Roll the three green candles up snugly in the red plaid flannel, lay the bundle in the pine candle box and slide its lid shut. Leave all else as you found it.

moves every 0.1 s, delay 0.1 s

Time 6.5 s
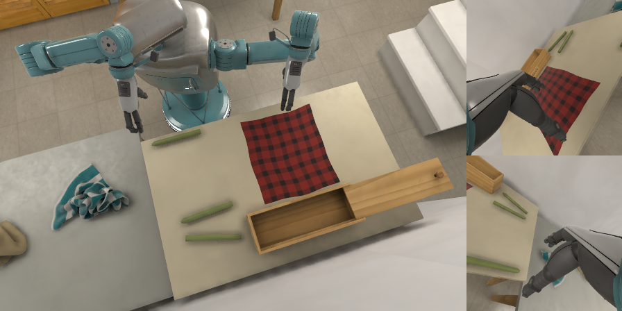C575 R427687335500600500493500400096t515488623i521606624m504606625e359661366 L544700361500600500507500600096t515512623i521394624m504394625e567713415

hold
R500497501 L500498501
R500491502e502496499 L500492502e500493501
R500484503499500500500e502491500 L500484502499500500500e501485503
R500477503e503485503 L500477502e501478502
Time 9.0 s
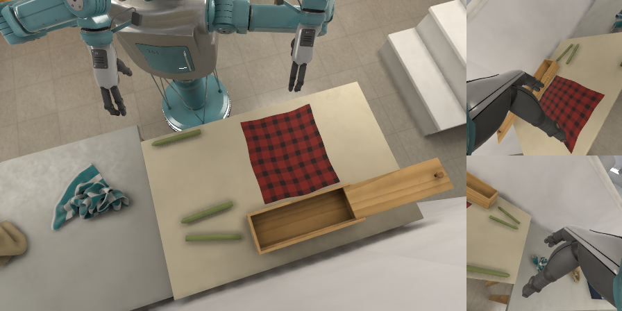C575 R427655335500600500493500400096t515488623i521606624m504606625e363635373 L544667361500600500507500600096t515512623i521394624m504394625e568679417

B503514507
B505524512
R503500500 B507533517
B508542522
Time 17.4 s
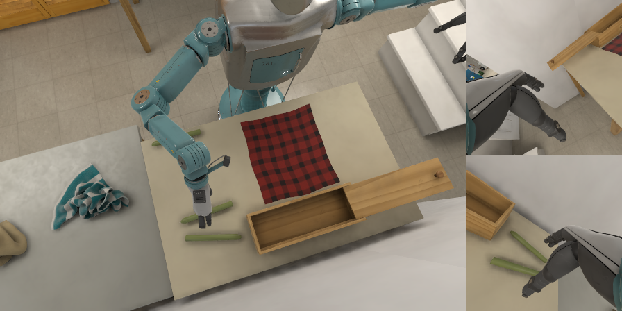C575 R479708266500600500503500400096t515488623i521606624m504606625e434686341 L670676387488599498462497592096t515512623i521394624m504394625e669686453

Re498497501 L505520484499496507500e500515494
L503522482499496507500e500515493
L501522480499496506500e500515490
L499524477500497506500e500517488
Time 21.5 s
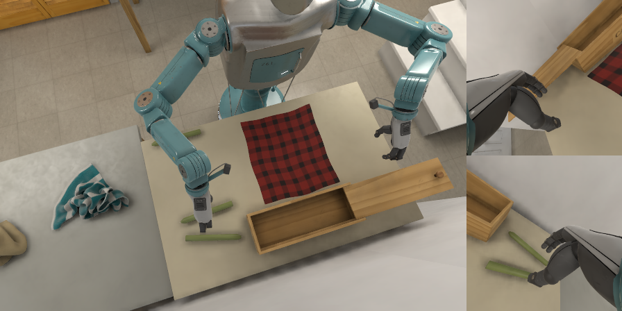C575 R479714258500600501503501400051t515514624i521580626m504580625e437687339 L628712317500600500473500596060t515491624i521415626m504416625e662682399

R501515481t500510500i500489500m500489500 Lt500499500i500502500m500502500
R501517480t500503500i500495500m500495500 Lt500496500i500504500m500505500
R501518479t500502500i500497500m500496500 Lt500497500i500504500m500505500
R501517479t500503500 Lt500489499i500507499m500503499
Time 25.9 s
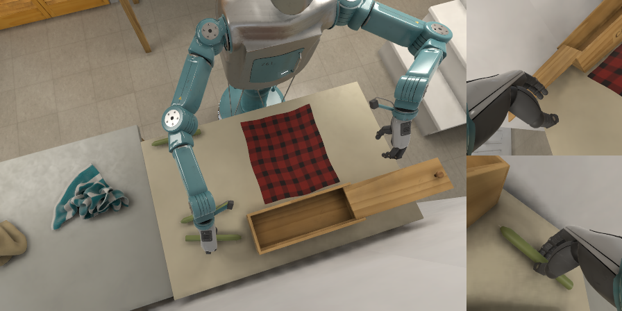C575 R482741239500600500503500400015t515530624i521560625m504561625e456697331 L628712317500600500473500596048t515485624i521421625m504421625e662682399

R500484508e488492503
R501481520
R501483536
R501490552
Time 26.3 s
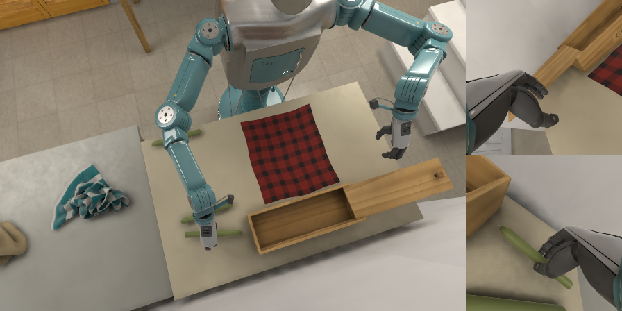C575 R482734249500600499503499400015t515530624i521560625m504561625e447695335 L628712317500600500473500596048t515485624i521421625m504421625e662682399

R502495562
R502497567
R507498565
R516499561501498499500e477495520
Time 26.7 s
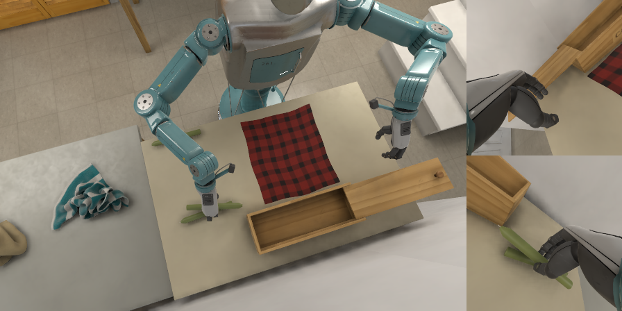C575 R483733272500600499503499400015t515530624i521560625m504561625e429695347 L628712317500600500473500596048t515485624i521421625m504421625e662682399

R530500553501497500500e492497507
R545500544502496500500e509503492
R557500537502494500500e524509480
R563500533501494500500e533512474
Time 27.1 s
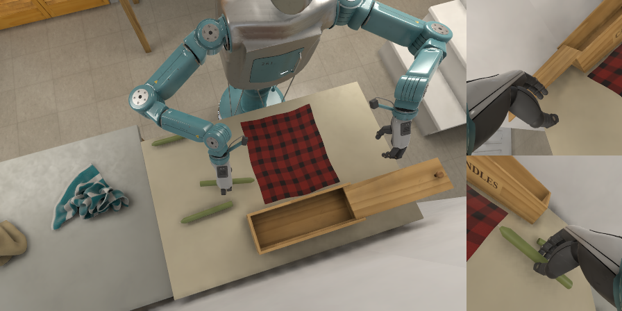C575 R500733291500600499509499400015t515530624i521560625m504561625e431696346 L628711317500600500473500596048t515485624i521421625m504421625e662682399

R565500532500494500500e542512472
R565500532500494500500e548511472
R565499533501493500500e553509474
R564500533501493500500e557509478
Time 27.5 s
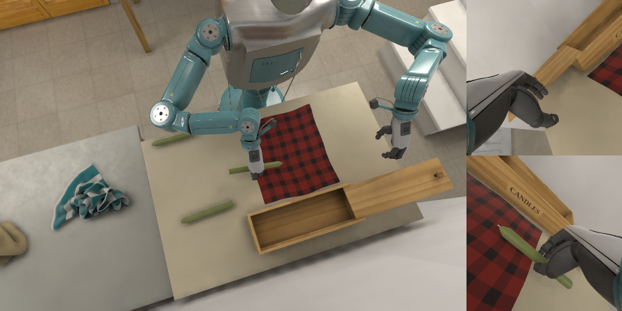C575 R530733307500600500519500402015t515530624i521560625m504561625e450701334 L628712317500600500473500596048t515485624i521421625m504421625e662682399

R562501531500494500500e558507483
R558505529500494499500e556507489
R546510523500495499500
R529518515
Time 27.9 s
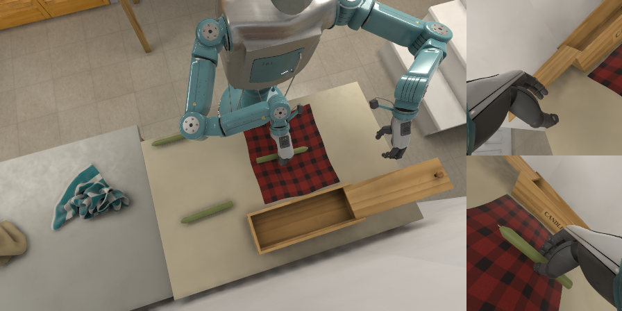C575 R550735317500600500526500403015t515530624i521560625m504561625e472704329 L628712317500600500473500596048t515485624i521421625m504421625e662682399

R515520508
R506516503500499500500
R501509501t501510498i499494498m500497499
R499504500t500501500i500499500m500499500
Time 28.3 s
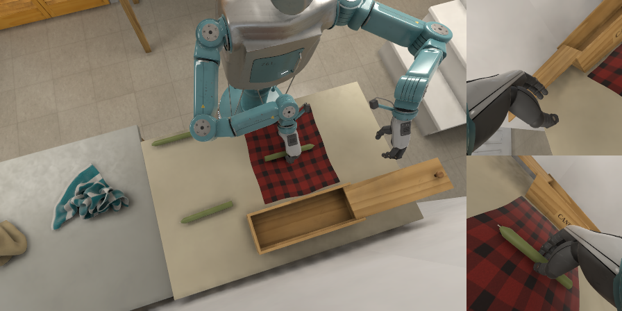C575 R554742319500600500527500404016t515530624i521560625m504561625e476708330 L628712317500600500473500596048t515485624i521421625m504421625e662682399

Rt500499500i500501500m500501500
Rt500499500i500502500m500502500
Rt500499500i500502500m500503500
Rt500499500i500502500
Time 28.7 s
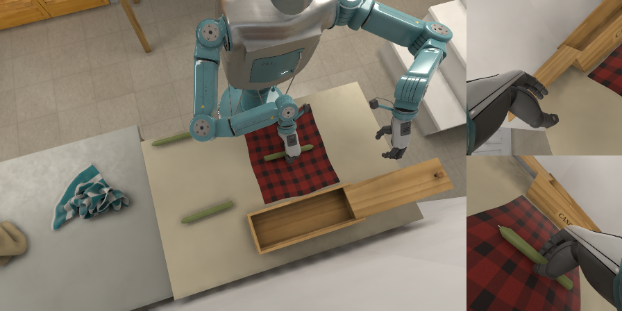C575 R553742319500600500527500404019t515528624i521562626m504563625e475708330 L628712317500600500473500596048t515485624i521421625m504421625e662682399

hold
Ri500502500m500502500
Rt500501500i500502500
Ri500502500
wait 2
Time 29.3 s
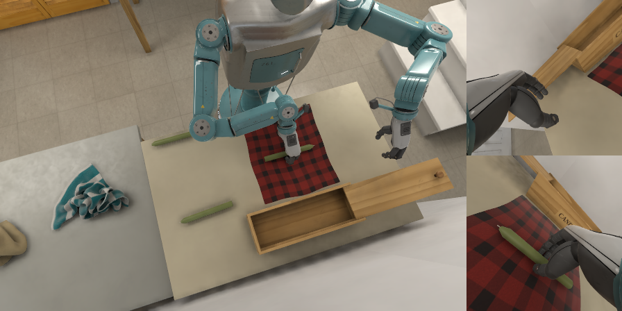C575 R553742319500600500527500404022t515528624i521565626m504565625e475708330 L628712317500600500473500596048t515485624i521421625m504421625e662682399

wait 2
R500494500
R498488499t500498500i500502500m500502500
R492483494t500495500i500505500m500505500
R483481487
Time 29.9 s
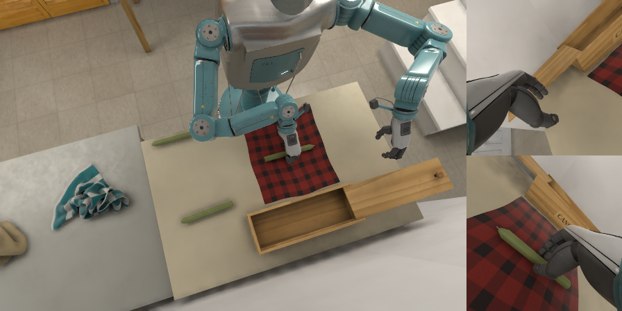C575 R553738318500600500527500404024t515527624i521566626m504566625e475706330 L628712317500600500473500596048t515485624i521421625m504421625e662682399

R470484477500499500500
R459490470e455488505
R453495465500499500500e449489510
R451496463500499500500e450490514
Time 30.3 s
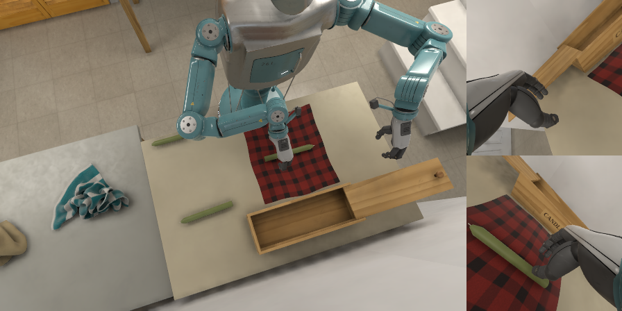C575 R537733306500600500528500404032t515523624i521570626m504570626e458701332 L628711317500600500473500596048t515485624i521421625m504421625e663682399

R450497463500498500500e453491517
R449498463
R449498463500499500500
R449497463500499500500
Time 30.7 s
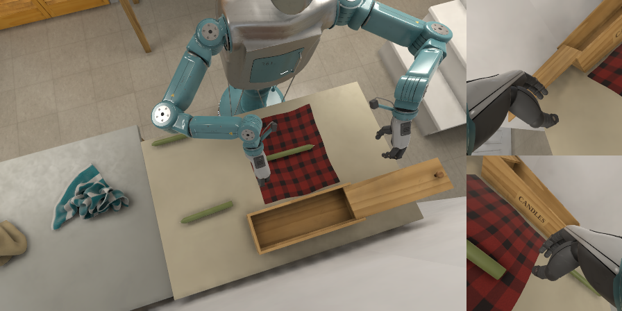C575 R519732293500600500530500405032t515523624i521570626m504570626e441698339 L628712317500600500473500596048t515485624i521421625m504421625e662682399

R450497463500499500500
R450497463500499500500
R450497463500499500500
R450498463500498500500
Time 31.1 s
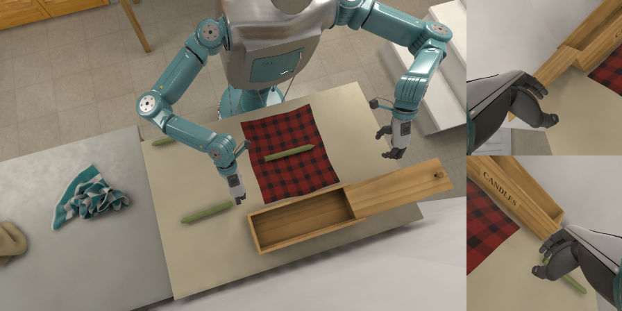C575 R495730276500600500532500405032t515523624i521570626m504570626e432695344 L628712317500600500473500596048t515485624i521421625m504421625e662682399

R452498465e492492505
R456498469499499500500
R467497476
R479498484
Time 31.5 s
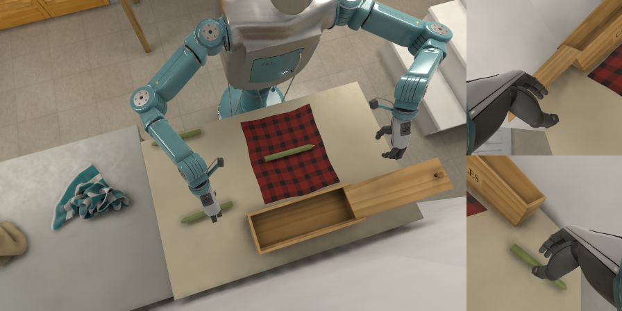C575 R479730264501600500534500406032t515523624i521570626m504570626e430693345 L628712317500600500473500596048t515485624i521421625m504421625e663682399

R490499492
hold
hold
hold
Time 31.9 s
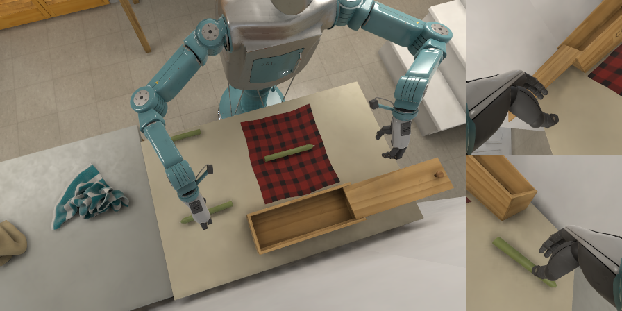C575 R475729261501600500534500406032t515523624i521570626m504570626e431693345 L628712317500600500473500596048t515485624i521421625m504421625e662682399

R501508500
R501516500
R500525500500499500500
R500528500t500504500i500497500m500497500
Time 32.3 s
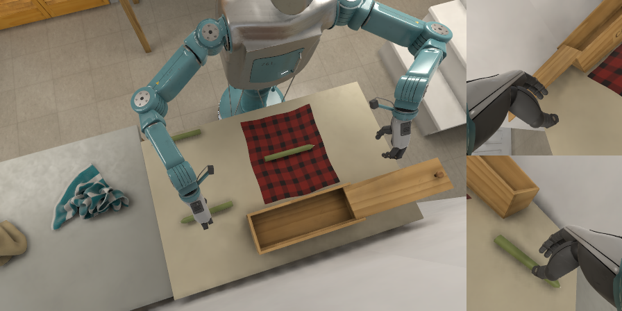C575 R475735261501600500534500406032t515523624i521570626m504570626e431695346 L628712317500600500473500596048t515485624i521421625m504421625e662682399

R500523501t500506500i500494500m500494500
R500514501
R500506500t500505500i500494500m500494500
Rt500504500i500494500m500494500
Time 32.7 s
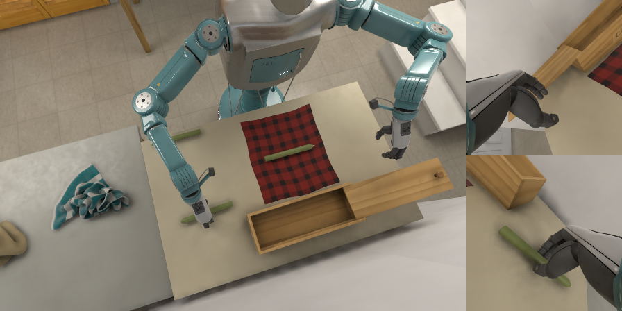C575 R475742261501600500535500406019t515529625i521563626m504563626e430697346 L628712317500600500473500596048t515485624i521421625m504421625e662682399

Rt500504500i500494500m500494500
Rt500501499i500498499m500499499
Rt501509497i499495498m501498498
Rt502516494i499491496m501496497
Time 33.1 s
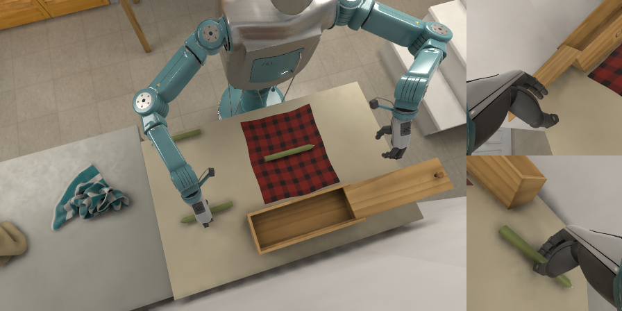C575 R475742261501600500535500406017t515529624i521561625m504562625e431697346 L628712317500600500473500596048t515485624i521421625m504421625e662682399

Rt502520494i499488496m500494498
Rm500494498
hold
hold
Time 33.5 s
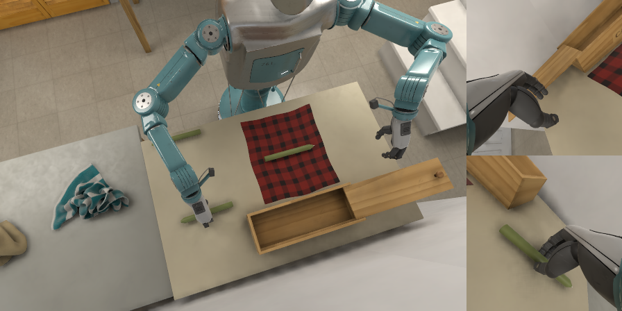C575 R475742261501600500535500406015t515532624i521561625m504562625e430697346 L628712317500600500473500596048t515485624i521421625m504421625e662682399

R500493500
R503487502
R512482507
R524481514
R539486524500501501500
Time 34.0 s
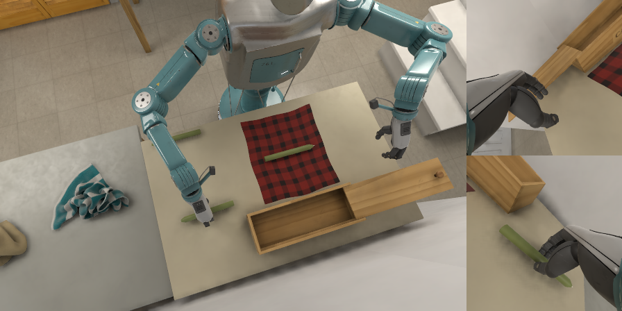C575 R479737263501600500535500406015t515532624i521561625m504562625e430696346 L628712317500600500473500596048t515485624i521421625m504421625e662682399

R552493531e507499494
R559498535501501500500
R560498536501502499500
R560499537
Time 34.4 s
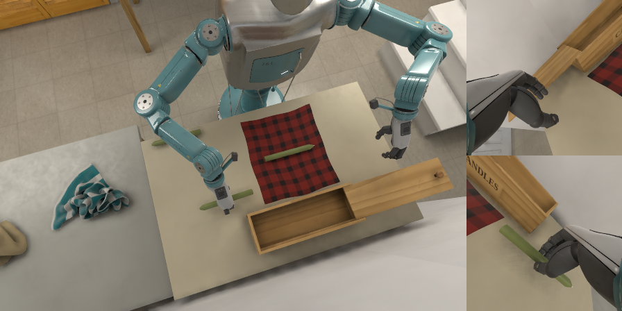C575 R503733278500600500532500405015t515532624i521561625m504562625e435697342 L628712317500600500473500596048t515485624i521421625m504421625e662682399

R560499537500501500500
R561499537500501500500e537507480
R561499536500501500500e543505480
R560499536500501500500e549505481
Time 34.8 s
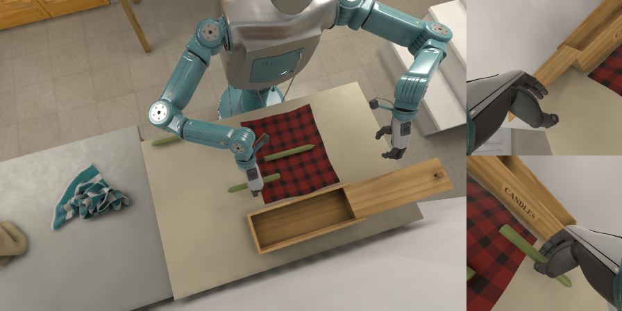C575 R525733291500600500531500405015t515532624i521561625m504562625e450700334 L628712317500600500473500596048t515485624i521421625m504421625e662682399

R559500536500501500500e553507484
R556503534501501500500e553507488
R549506530501501500500e549506493
R534513521500501500500e534508498
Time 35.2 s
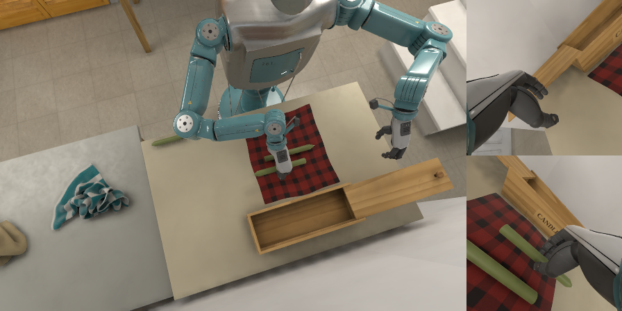C575 R548734305500600500529500404015t515532624i521561625m504562625e472702329 L628712317500600500473500596048t515485624i521421625m504421625e662682399

R520519512
R508518505
R503513501t500513496i500490497m500495498
R500507500t500504499i500497499m500498499
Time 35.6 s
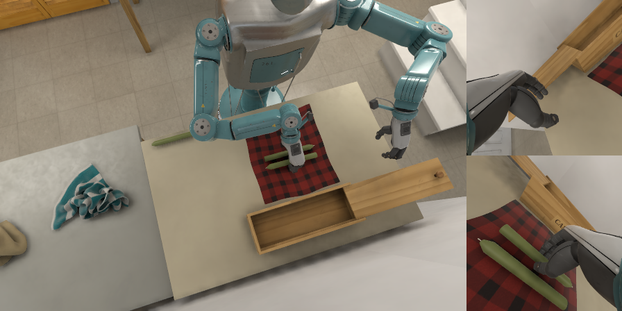C575 R556740310500600500529500404015t515532624i521561625m504562625e477706330 L628712317500600500473500596048t515485624i521421625m504421625e662682399

Rt500499500i500501500m500501500
Rt500499500i500502500
Rt500499500i500502500m500502500
Rt500498500i500502500m500502500
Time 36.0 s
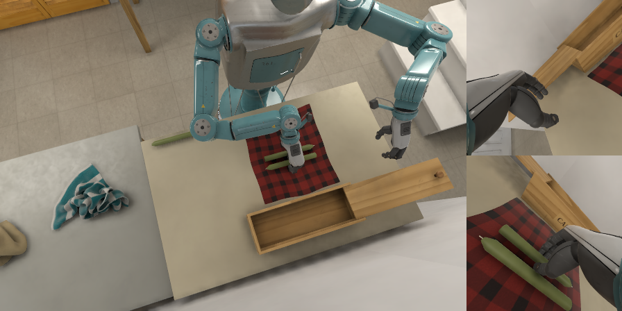C575 R556742310500600500529500404019t515530624i521563626m504563626e476706330 L628712317500600500473500596048t515485624i521421625m504421625e662682399

Rm500502500
hold
hold
hold
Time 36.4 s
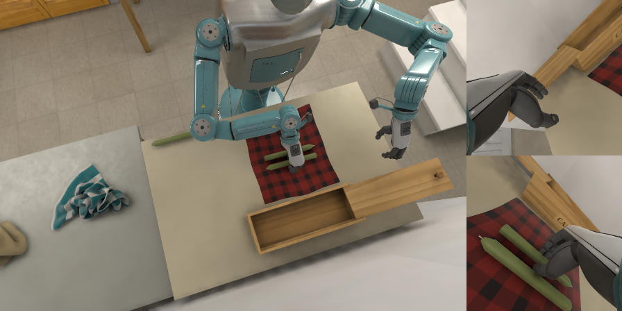C575 R556742310500600500529500404022t515528624i521565626m504565626e476706330 L628712317500600500473500596048t515485624i521421625m504421625e662682399

R500500500502500501500
R500498498514501504500
R501496496526501508500
R501496497532501509500i500501500
R500496501531501508500
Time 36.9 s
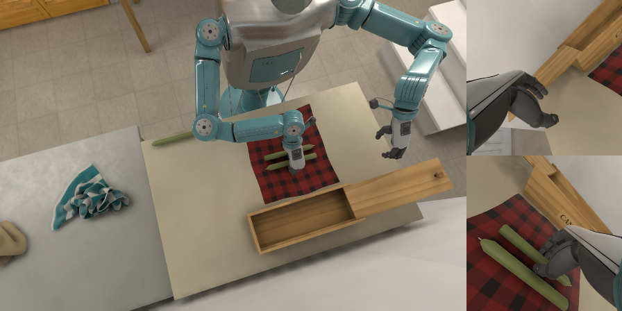C575 R556741310493597524527525407022t515528624i521565626m504565626e483703329 L628712317500600500473500596048t515485624i521421625m504421625e662682399

R499497506521500505500
R498498508510500503500
R498499506e499495498
R499500503e496493498
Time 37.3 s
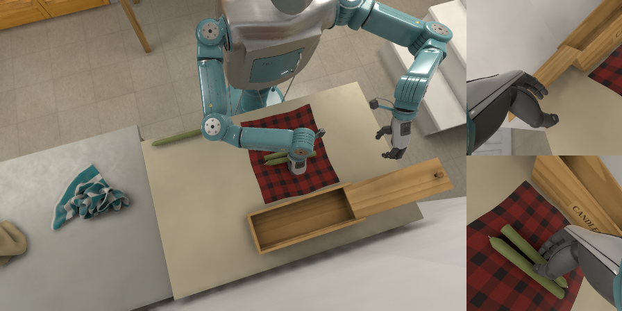C575 R555739313486587548524550417023t515528624i521566626m504565626e487702329 L628712317500600500473500596048t515485624i521421625m504421625e662682399

R499500501
hold
hold
hold
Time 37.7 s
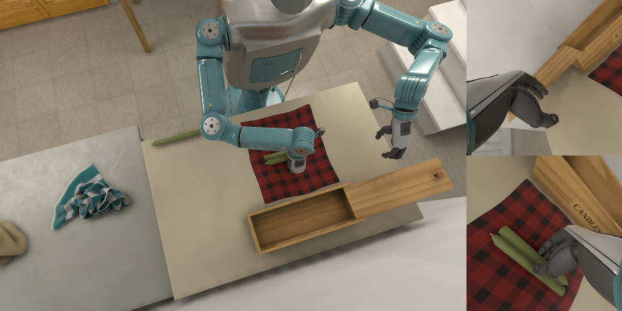C575 R555739314487587548523550417023t515528624i521566626m504566626e486700328 L628711317500600500473500596048t515485624i521421625m504421625e662682399

hold
hold
R500499500
R499494500
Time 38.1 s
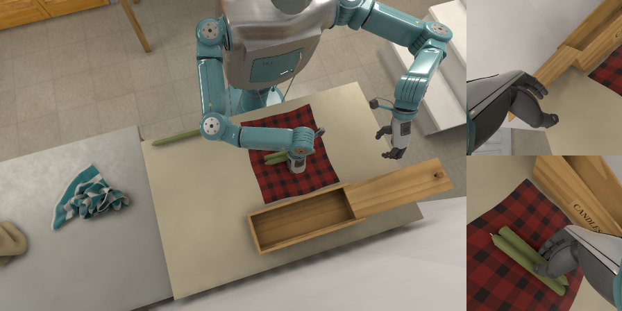C575 R555739313487587548523550416023t515528624i521566626m504566626e486700328 L628712317500600500473500596048t515485624i521421625m504421625e662682399

R496487500499500500500t500498500i500502500m500503500e495490497
R484481499496500499500t500495500i500505500m500505500e480484495
R470479497493500498500e463480496
R453483496489499496500e444486501
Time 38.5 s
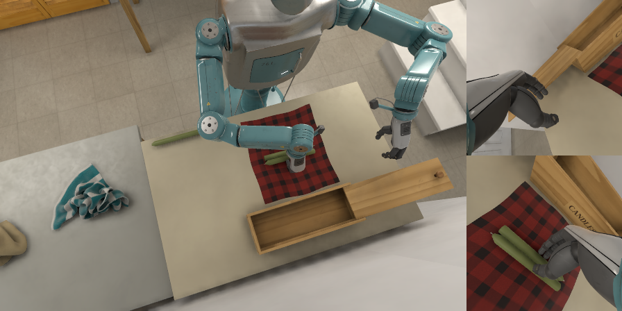C575 R551734313487589544524546415029t515525624i521569626m504569626e478695327 L629712317500600500473500596048t515485624i521421625m504421625e663682399

R440488495486499496500e431493509
R433492495485499496500
R432492495485499495500
R432493497486499496500
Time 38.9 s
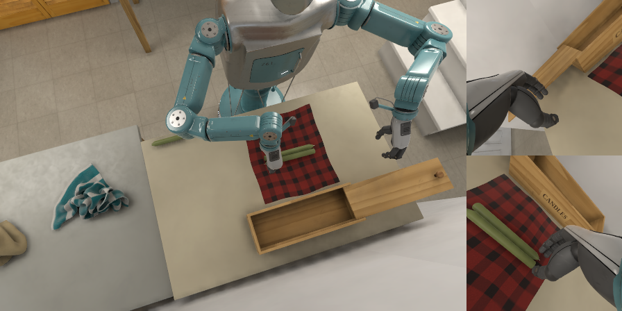C575 R526729310493596525527526408033t515523624i521571626m504570626e448693334 L628712317500600500473500596048t515485624i521421625m504421625e663682399

R431494499488500497500
R432496503490500497500
R432498507493500498500
R432500510495500499500
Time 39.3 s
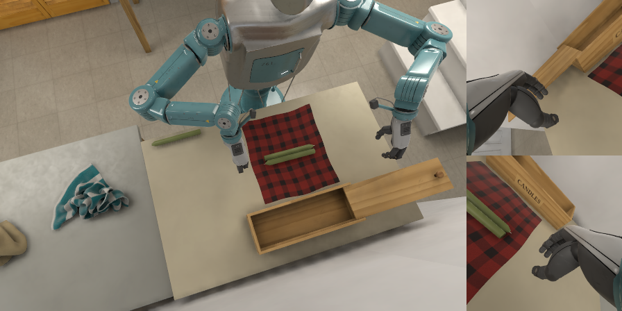C575 R495727310498600507529508405033t515523624i521571626m504570626e420689355 L628712317500600500473500596048t515485624i521421625m504421625e663682399

R432500511496500499500
R434500511496500499500
R439499511497500499500
R453499508498500499500
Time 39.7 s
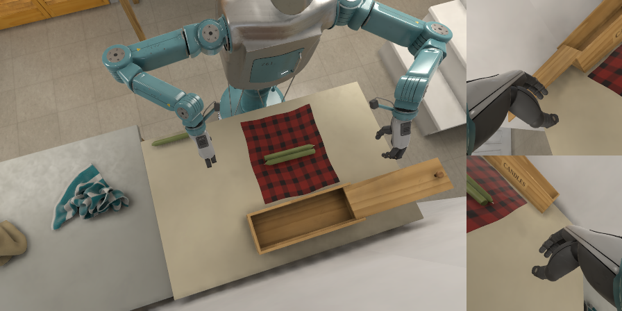C575 R471727314500600502530502405033t515523624i521571626m504570626e406676386 L628711317500600500473500596048t515485624i521421625m504421625e662682399

R469500505498501500500
R484501502
R494500501500500500500
hold
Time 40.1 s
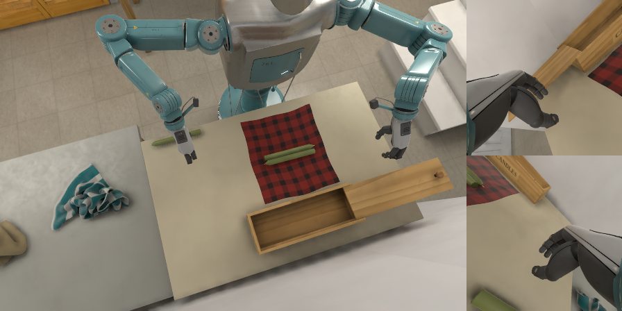C575 R460727316500600500529500404033t515523624i521571626m504570626e405671395 L628712317500600500473500596048t515485624i521421625m504421625e663682399

hold
hold
B496498500
B485492500
B471485500
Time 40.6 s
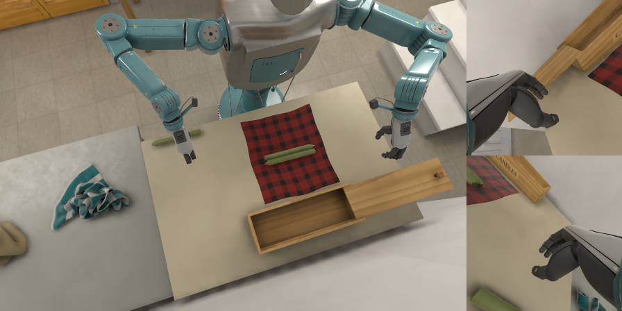C575 R458727318500600500530500404033t515523624i521571626m504570626e403671397 L627712318500600500473499596048t515485624i521421625m504421625e661682401

B460480500
B457478500
B462480500
R501501499 B474486500
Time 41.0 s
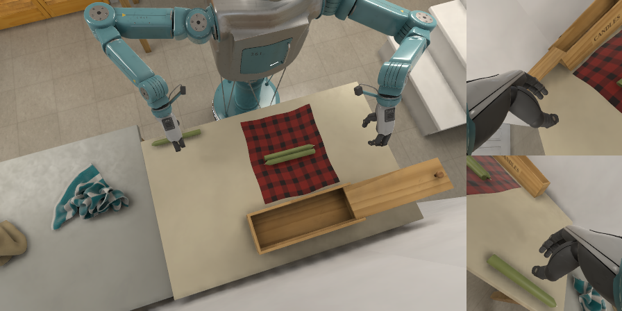C575 R446726331500600500529500404033t515523624i521571626m504570626e390671411 L614711332500600500473500596048t515485624i521421625m504421625e647682415

B489495500
hold
hold
hold
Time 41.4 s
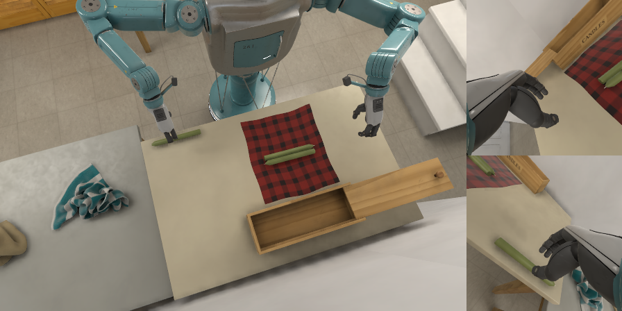C575 R443727334500600500530500404033t515523624i521571626m504570626e388671413 L611712335500600500473500596048t515485624i521421625m504421625e645682417

hold
hold
hold
hold
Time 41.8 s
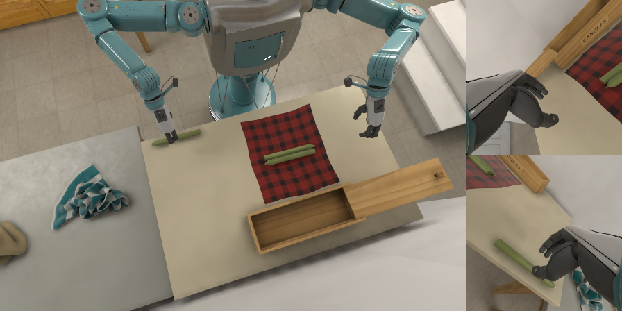C575 R443727334500600500530500404033t515523624i521571626m504570626e388671413 L611712335500600500473500596048t515485624i521421625m504421625e645682417

hold
R500509500
R500518499
R500528499
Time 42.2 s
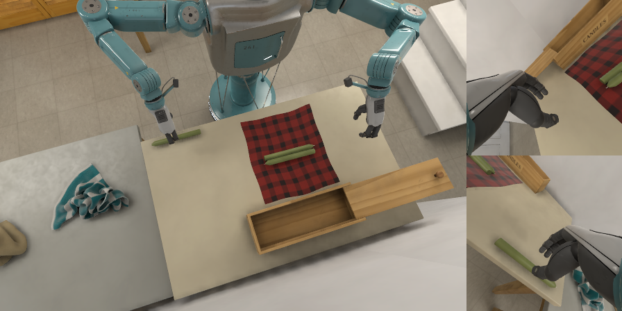C575 R443730334500600500529500404033t515523624i521571626m504570626e388671412 L611712335500600500473500596048t515485624i521421625m504421625e645682417

R500533499t500503500i500496500m500497500
R500527500500501500500t500505500i500494500m500494500
R500516500i500494500
R500506500t500504500i500494500m500494500
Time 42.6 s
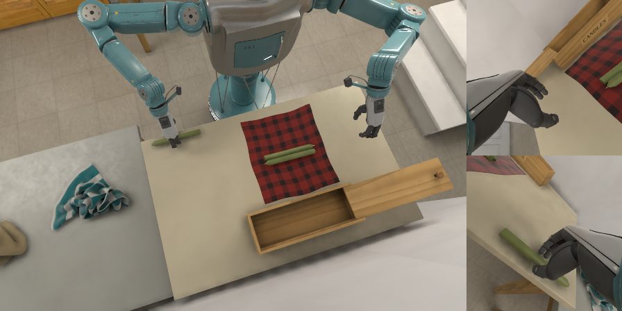C575 R443741334500600500529500404024t515527624i521566626m504566626e388673410 L611712335500600500473500596048t515485624i521421625m504421625e645682417

R500502500t500504501i500494500m500494500
Rt500504500i500494499m500494499
Rt500502500i500493500m500499500
Rt500505498i499496499m500498499
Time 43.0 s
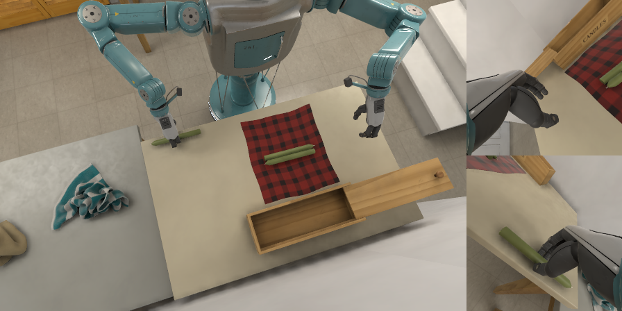C575 R443741334500600500529500404017t515529625i522561626m504561626e388673410 L611712335500600500473500596048t515485624i521421625m504421625e645682417

Rt501513496i499493497m500496498
Rt502520493i499489495m500493497
Rt502520493i499488495
Ri499487495m501493497
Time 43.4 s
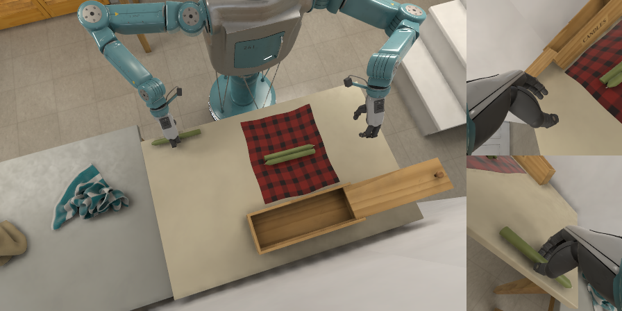C575 R443741334500600500529500404015t515531624i521561625m504561625e388673410 L611712335500600500473500596048t515485624i521421625m504421625e645682417

Rt502519494
hold
R500497500
R501491500
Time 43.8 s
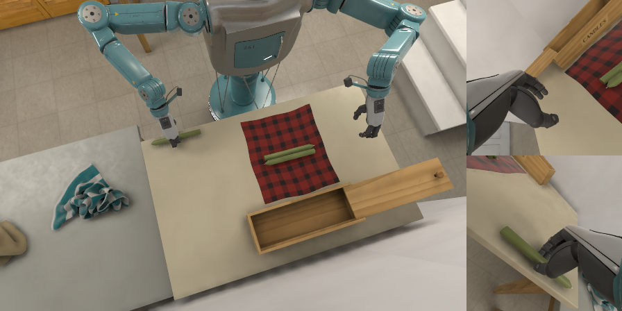C575 R443740334500600500529500404015t515531624i520560625m504561625e388673410 L611712335500600500473500596048t515485624i521421625m504421625e645682417

R508484499
R519481496
R536483494
R552490492
